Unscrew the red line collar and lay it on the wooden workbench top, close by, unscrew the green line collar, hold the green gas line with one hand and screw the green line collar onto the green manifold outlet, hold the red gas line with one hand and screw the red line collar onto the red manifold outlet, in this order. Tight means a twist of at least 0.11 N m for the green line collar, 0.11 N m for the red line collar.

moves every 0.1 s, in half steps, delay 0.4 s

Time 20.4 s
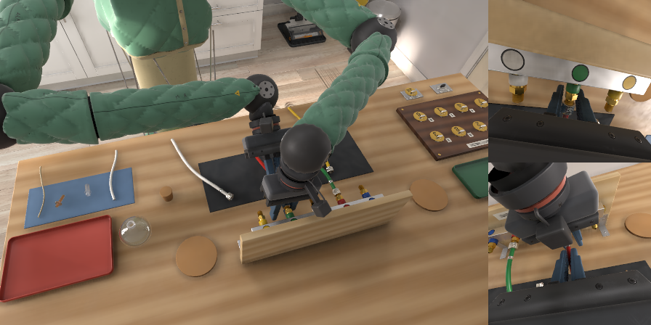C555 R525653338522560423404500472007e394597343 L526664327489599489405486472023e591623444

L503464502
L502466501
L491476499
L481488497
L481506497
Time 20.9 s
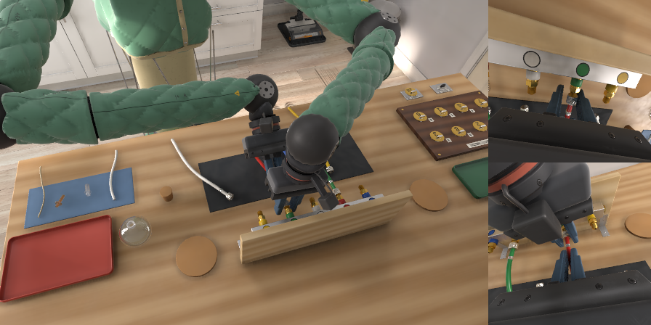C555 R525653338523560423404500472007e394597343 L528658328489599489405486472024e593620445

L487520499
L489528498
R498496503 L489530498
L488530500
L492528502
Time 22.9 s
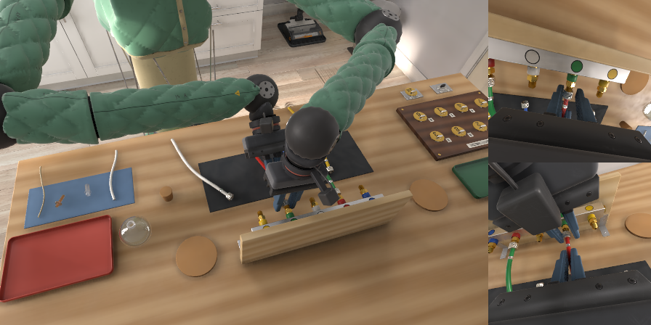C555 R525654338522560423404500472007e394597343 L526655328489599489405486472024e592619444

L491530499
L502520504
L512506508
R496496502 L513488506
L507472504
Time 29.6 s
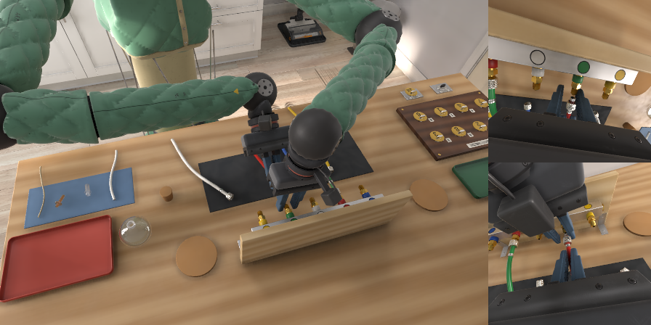C555 R524653339522560423404500472007e394597343 L528654329489599489405486472023e593618445

R497496501
hold
L492500497
L487504494
L487516494
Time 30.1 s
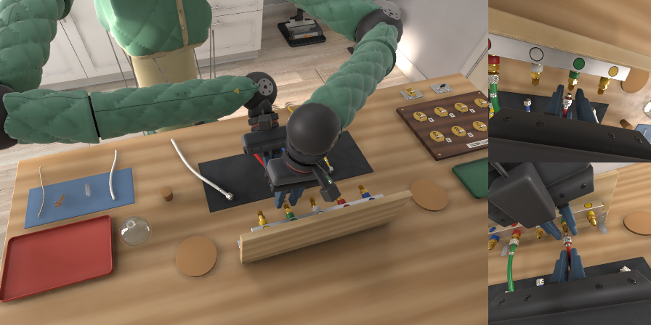C555 R524654340522560423404500472007e394598343 L527653329489599489405486472023e593618445

L491526496
L493532500
L493530500
L493530500
L494530501
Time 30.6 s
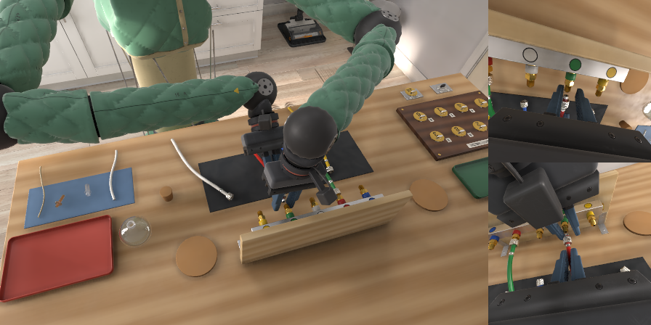C555 R524653340522560423404500472007e394598343 L525656328489599490405486472023e592620444

L507520504
L517504506
L516484505
L505470503
L501462503
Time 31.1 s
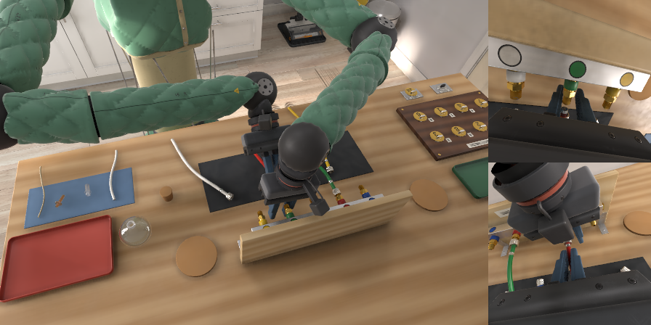C555 R524654340522560423404500472007e394598343 L525665328489599490405486472023e591624444

L501462503
R498496499 L503462502
R499496497 L503464502
R497496501 L495472504
R497498505 L488482504
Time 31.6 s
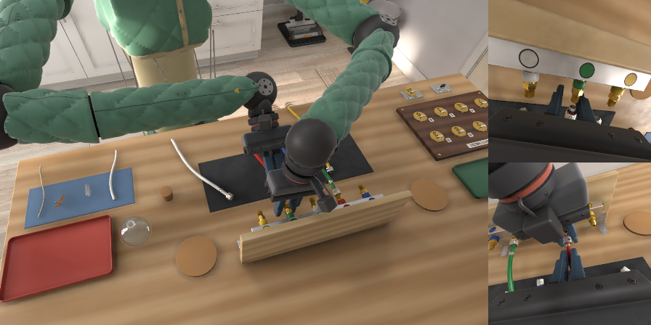C555 R524653340522560423404500472007e394598343 L528660329489599489405486472023e593621445

R497498505 L489490502
hold
R496496502
hold
hold
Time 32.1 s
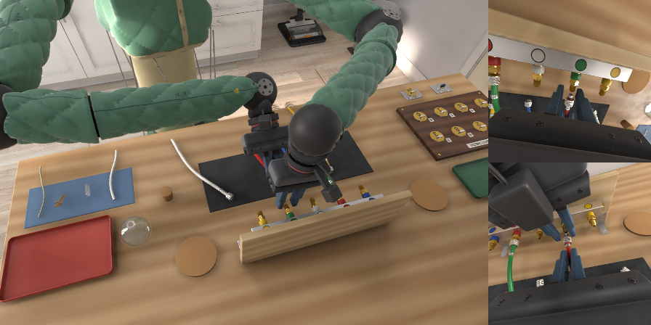C555 R524654340522560423404500472007e394598343 L527653329489599489405486472023e593618445

hold
R492496516 L499478502
R486496529502500501500 L505458503500500500505
R473494523508500503500e487500499 L522450507499500494500
R461492508517500504500 L542456513499500487500
R448488492524500506500 L568476520495500478500
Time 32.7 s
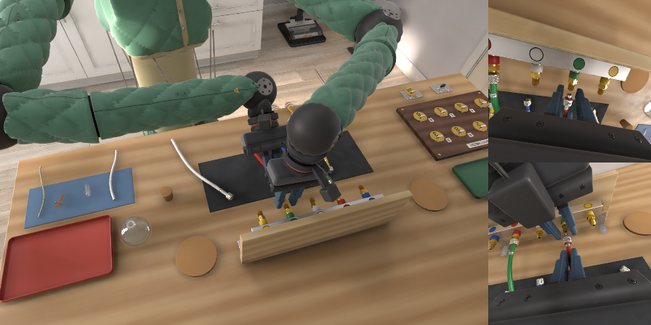C555 R524653341522560423404500472007e394598343 L527653329489599490405486472023e593618445

R438490481528500508500 L587494523495500471500
R434500474528500508500 L588506526495500471500
R436518466524500506500 L574502522496500473500e518484524
R459542464509500501500 L557502515496500481500e514484519
R486556470492500497500 L534500510499500487500e504494505
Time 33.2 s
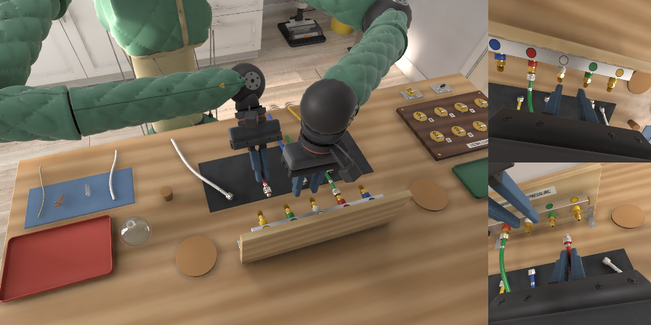C555 R513652342519573434404500472007e383596342 L542645333504599487404500473028e599610451

R500554478487500499500 L517498506
R503538485489500498500 L503498502499500497500
R501526491494500498500
R499516494497500498519
hold
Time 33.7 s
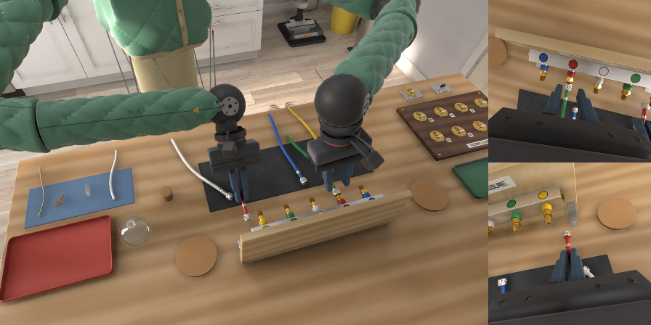C555 R505663334518576438404500472007e373601342 L556646337519597484405514473028e603607457

R497500501
L497496501
hold
hold
hold
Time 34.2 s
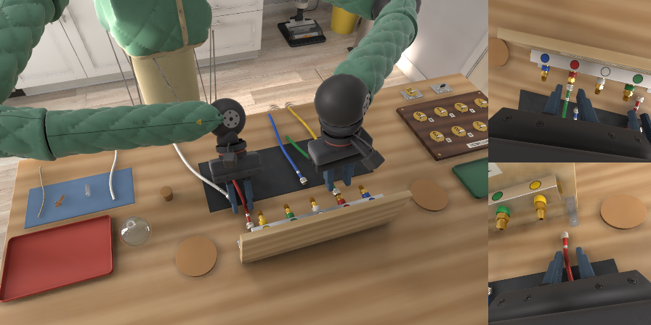C555 R505668332519574436404500472026e373604342 L556646337519597484405514472028e603607457

R498478503
R496456507498500499500
R496434509494500498500
R502422511494500498500e508466498
R524418518492500497500e530462498
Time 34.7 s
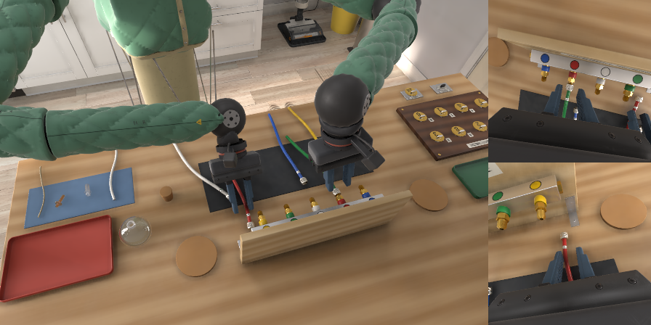C555 R505667332519574436404500472026e373604342 L556646337519597484405514472028e603607457

R550428525491500496500e560470499
R576456530489500498500
R591480533491500499500
R595494530492500497500
R596498531492500497500
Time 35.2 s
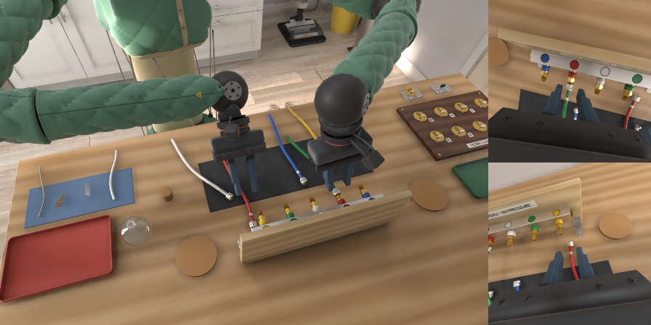C555 R508649336520570432404500471026e375595342 L556645337519597484405514472028e603606457

R592500531492500497500
R590500530492500497500
R580500528493500496500
R566500523495500497500e574510522
R547500516e554504516
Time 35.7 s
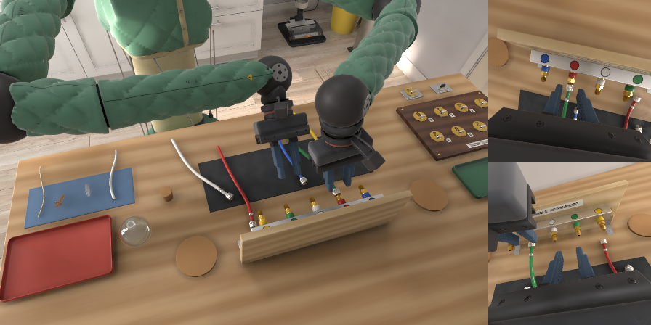C555 R536646344521564426404499472026e405594345 L556646336519597484405514472028e603607457

R530498512497498498500e537506512 Le494512491
R513498506e520510506
R502492501498500499500e509508504 Le494498491
hold
hold
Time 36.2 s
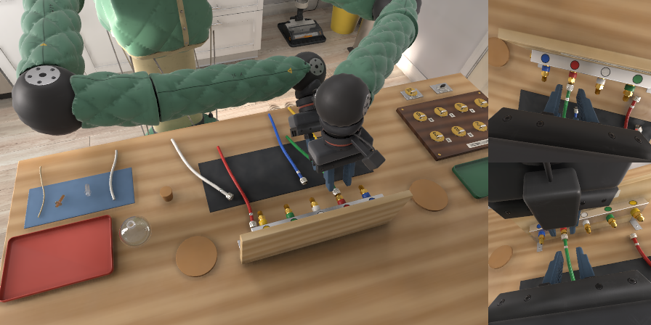C555 R552648349522561424404500472026e422595350 L556646337519597484405514472028e603608457

hold
R499498502
hold
hold
hold
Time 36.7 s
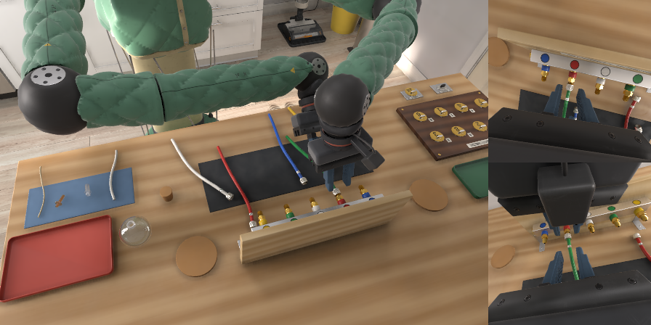C555 R553647349522560423404500472026e423595350 L556646337519597484405514472028e603606457

Le495500492
Le497486493
Le499474494
Le499468494
R499502502 L499500502e497476493
R500514496 L499510502e498494496
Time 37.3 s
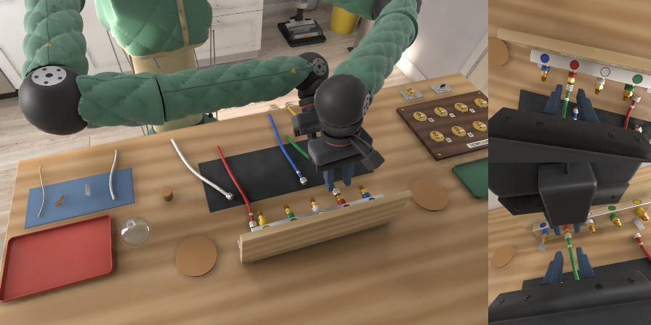C555 R553647349522560423404500472026e423595350 L556646336519597484405514472028e603605457

R500526488 L501522503
R501528487 L502530501
R500518488 L502526501
L501522503
R497500501 L499514502
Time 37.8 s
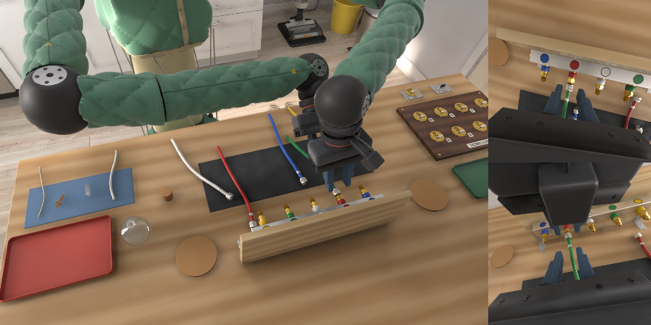C555 R553648349522560423404500472026e423595350 L556647337519597484405514472028e604598457

L496506502
hold
L499496502
R497498501500500500474 L500496500500500500480
hold
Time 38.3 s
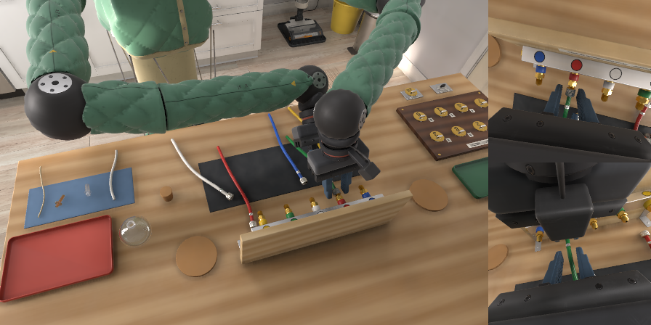C555 R554654347522560423404500472026e423598350 L557654337519597484405514472028e604602458

hold
hold
hold
hold
hold
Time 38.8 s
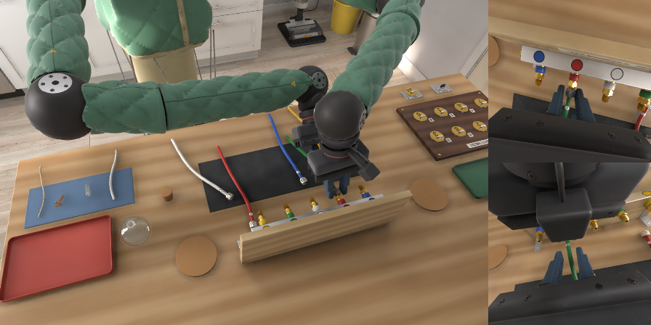C555 R554654346522560423404500472025e423598350 L557655337519597484405514473016e604602458

hold
hold
hold
R498494503
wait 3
L498496503498500506500
L496496502495498511500
L496496502496498514500
L496496502496500514500
L496496502496500514500
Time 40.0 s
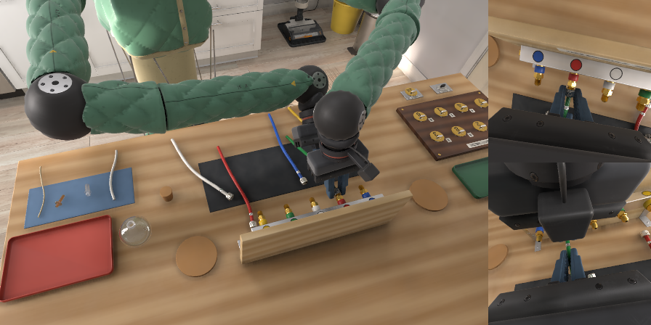C555 R554654347522560423404500472007e423598350 L557655337518597484405514473016e605602459

L497496501496500514500
L497496501496500514500
L496496502496500514500
L496496502496500514500
L497496501497500512500
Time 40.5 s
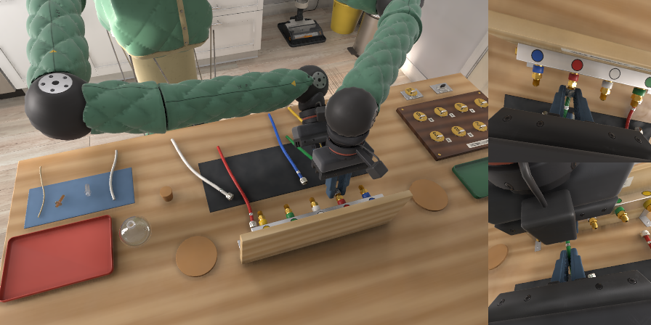C555 R554654347522560423404500472007e423598350 L556655337506598480404500472016e607606463

L497496501496500514500
L497496501496500514500
L496496502496500514500
L496496502496500514500
L496496502496500514500
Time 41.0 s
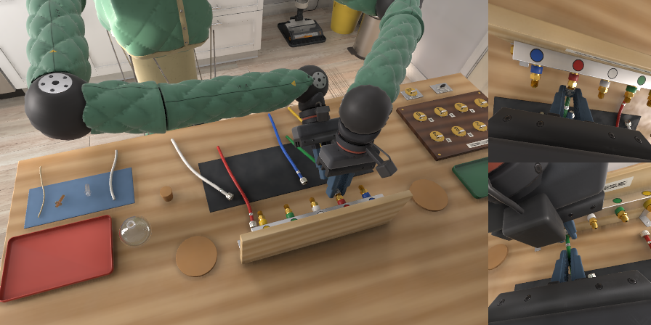C555 R554654347522560423404500472007e423598350 L556655337494597477405488472016e608608466

L496496502496500514500
L496496502496500514500
L497496501496500514500
L496496502496500514500
L496496502496500514500
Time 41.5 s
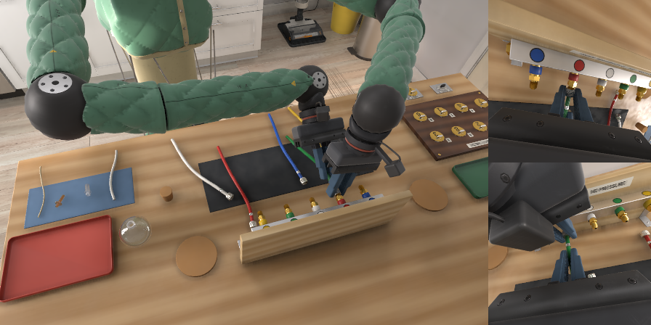C555 R554654347522560423404500472007e423598350 L556654336480594473408473473016e610613471

L496496502496500514500
L496496502496500514500
L496496502496500514500
L496496502496500514500
L496496502496500514500
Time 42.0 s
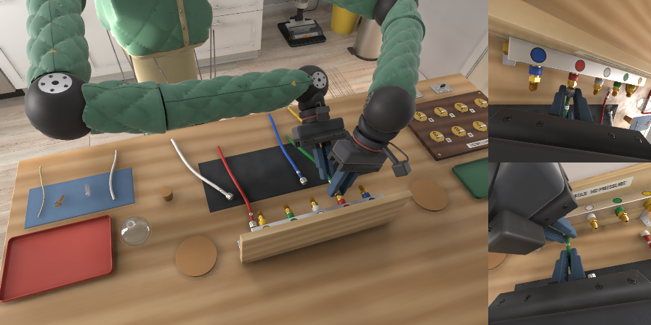C555 R554654347522560423404500472007e423598350 L556654336469590469412460474016e611616474

L496496502496500514500
L496496502496500514500
L496496502496500514500
L496496502496500514500
L496496500496500514500
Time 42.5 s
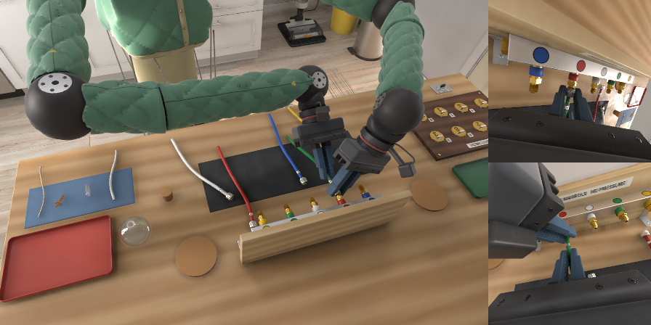C555 R554654347522560423404500472007e423598350 L555654336457584466418448476016e611621478

L494496501496500514500e495518497
L497496501497500512510
L497496501497500508507
hold
hold
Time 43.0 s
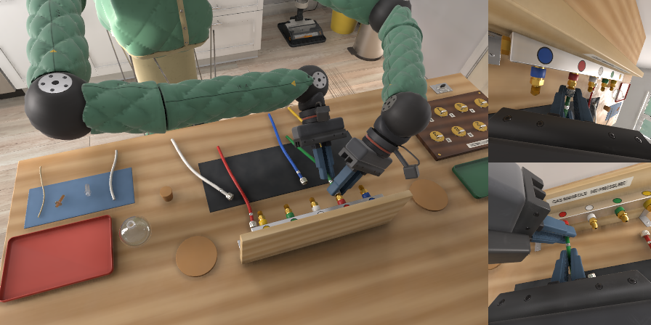C555 R554654347522560423404500472007e423598350 L555654336448577463425438478016e611624480

L496496502503500499500
L494492498512508493500
L491492496520514487500
L484502495521512485500
R496496502 L482516495515508484500
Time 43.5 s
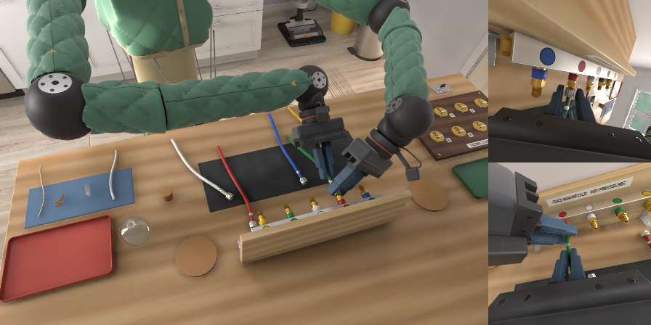C555 R554654347522560423404500472007e423599350 L555654336443573461429433479023e612625481

L479526496510504480500
R498494503 L479530496507500478500
L481534497506500480500
L487532499506500480500
L502526504506500480500
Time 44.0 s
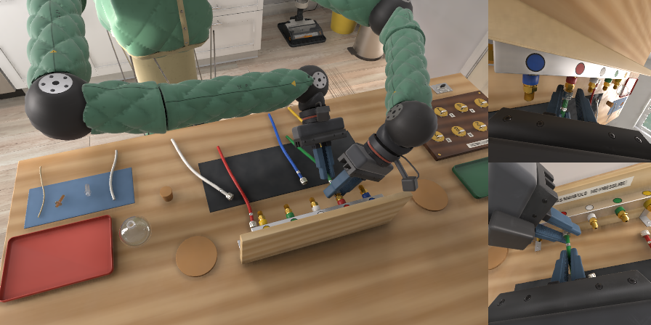C555 R554654347522560423404500472007e423599350 L553656335450584478419446476024e608620470

L516514508506500480500
L522492510506500480500
L521472509507500478500
R497496501 L517462506506500480500
L513460506506500480500
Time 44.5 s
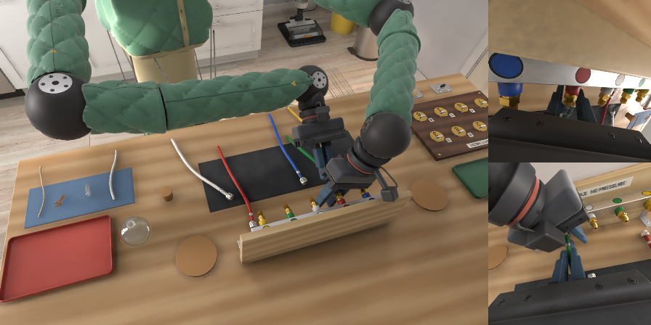C555 R554654347522560423404500472007e423599350 L552664335467593483411463474023e607617466

L511460505504500483500
L509462504503500488500
L505474503503500492500
hold
hold
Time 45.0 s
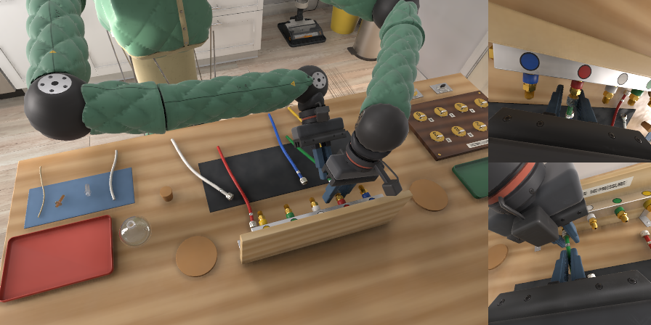C555 R554654347522560423404500472007e423599350 L556658336484598488406482472024e606609463

R498494503
hold
L497496501
L488494497
L482498495
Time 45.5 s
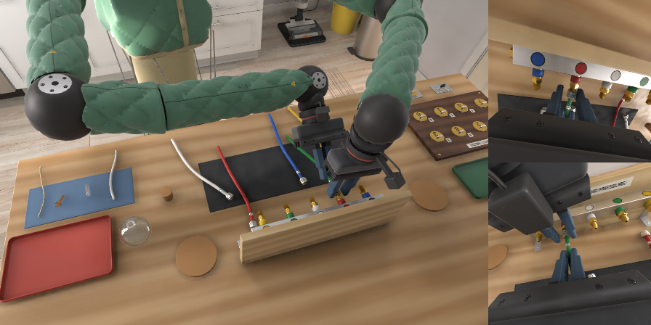C555 R554654346522560423404500472007e423599350 L557654337488599490405486472025e606607462

L482512498
L488526500
L488532500
L488532500
L488534500
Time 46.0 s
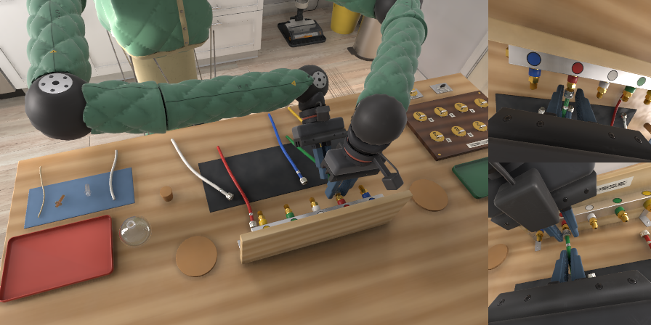C555 R554654347522560423404500472007e423599350 L555655336489599490405486472024e605608460

L494530501
L507516504
L515500507
L511480505e499492497
L505466503
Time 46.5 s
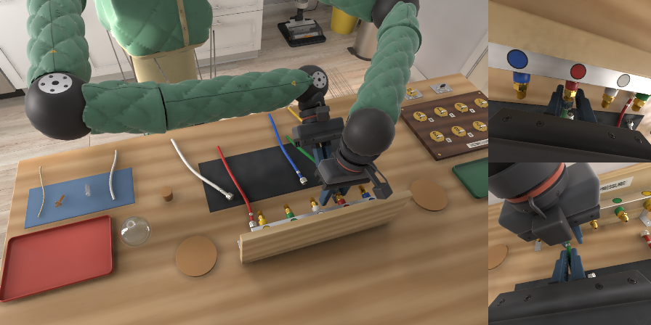C555 R554654347522560423404500472007e423599350 L554664336489599490405486472024e605612460

L505458503
R497496501 L505460503
R497496501 L507460504
L501466503
L488476500
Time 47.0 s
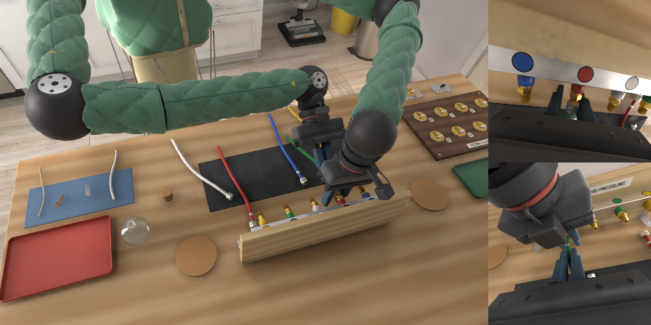C555 R554654347522560423404500472007e423599350 L556661336489599490405486472024e606609461

L481492497
L483512496
L489528498
R499496502 L489532498
L488534500
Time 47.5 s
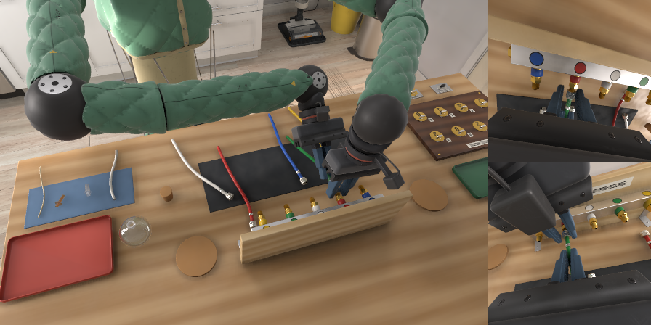C555 R554654347522560423404500472007e423599350 L556654337489599490405486472023e606606461

L490532501
L494530501
L507518504
L515498507
L513478506
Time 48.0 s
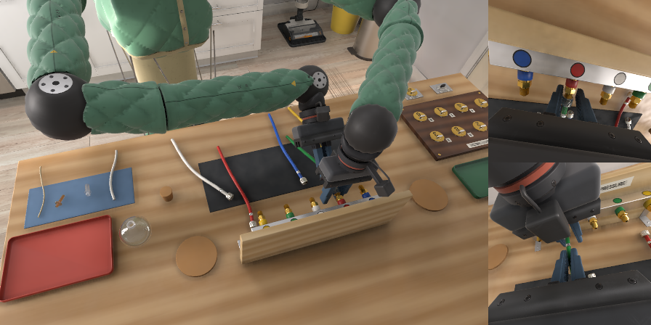C555 R554654347522560423404500472007e423599350 L554662336489599490405486472024e605610460

R496494502 L505466503
L505460503
L505458503
L505460503
L501464503
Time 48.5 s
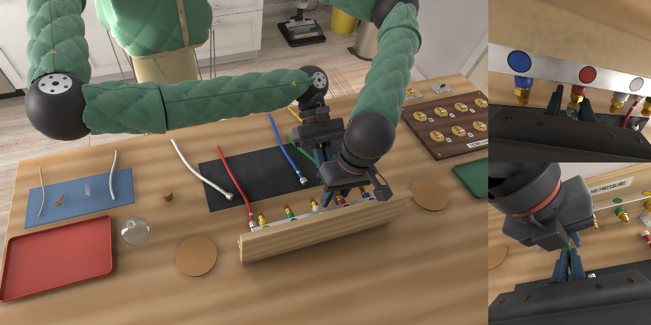C555 R554654347522560423404500472007e423599350 L556664336489599490405486472024e605611461

L490476501
L481492497
L482512495
L489526498
R499496502 L491532499
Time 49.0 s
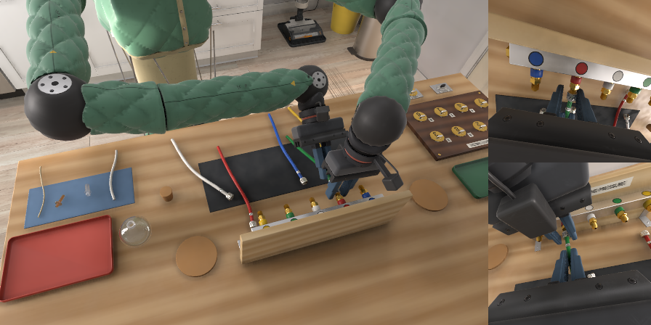C555 R554654347522560423404500472007e423599350 L557655337489599490405486472024e606607462

L488534500
L488534500
L494528501
L507516504
L515500507
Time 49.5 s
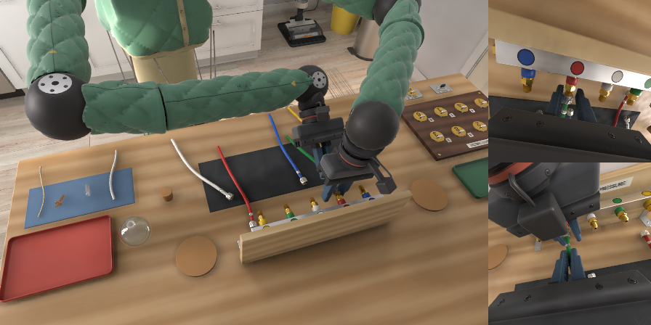C555 R554654347522560423404500472007e423599350 L554660336489599490405486472024e605610460

L513480506
L505466503e497488491
R496494502 L505460503e497486491
L505458503e497490493
R497496501 L507460504e497490493
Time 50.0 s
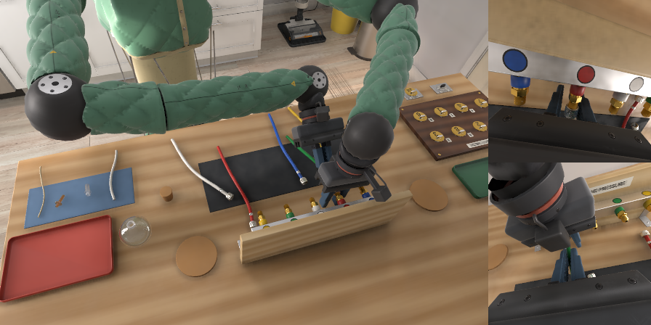C555 R554654347522560423404500472007e423599350 L556665337489599490405486472025e605612461

L501464503
L488476500
L481494497
L483514496
L489526498
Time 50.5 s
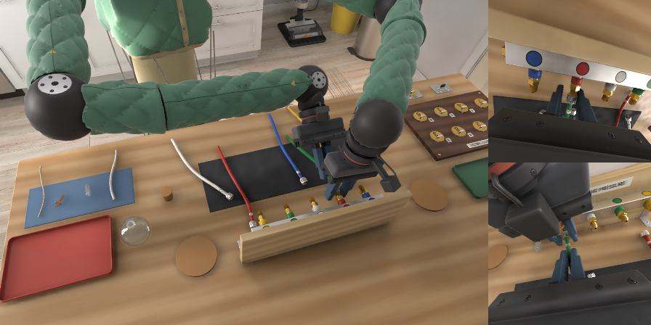C555 R554654346522560423404500472007e423598350 L557656337489599490405486472025e606607462

R499496502 L489532498
L491532499
L490534501
L494530501
L505518503
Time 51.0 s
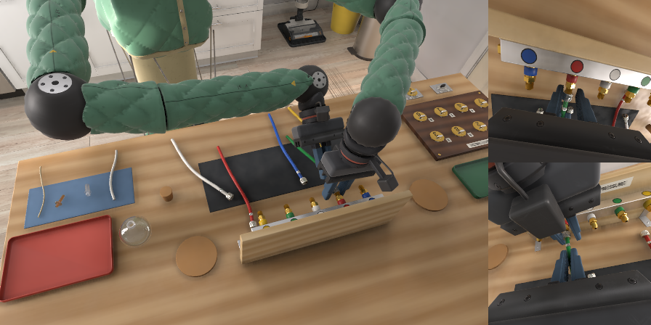C555 R554654347522560423404500472007e423599350 L555658337489599490405486472024e605609461

L513500506
L513478506
R496494502 L507464504
L505460503
R496496502 L505460503
